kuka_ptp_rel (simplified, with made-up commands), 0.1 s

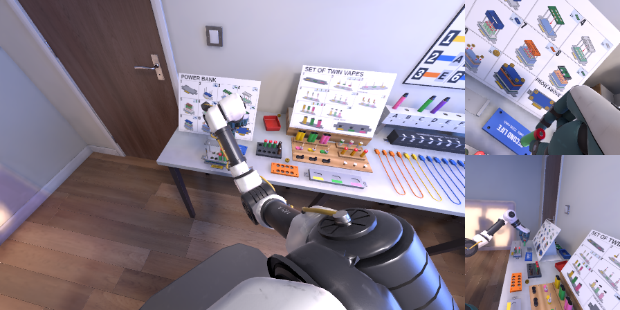R joints 34 10 93 -15 -95 37, 555 -364 146, 0 0 -100, 71 -71 0, 4, tips 15 33 125, 16 58 126, 7 46 63, -10 42 56, -22 42 51. Torso joints 348. Base. Head -32 47. Camera 77 -46 646, 55 -36 -75, -53 -85 2

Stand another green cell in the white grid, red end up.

PTP_REL {A1 0.43, A2 -3.25, A3 -1.60, A4 -3.42, A5 0.89, A6 0.44}
GRIP(0.0)
SET_thumb({thumb_x 0.8, thumb_y 1.4, thumb_z -0.1})
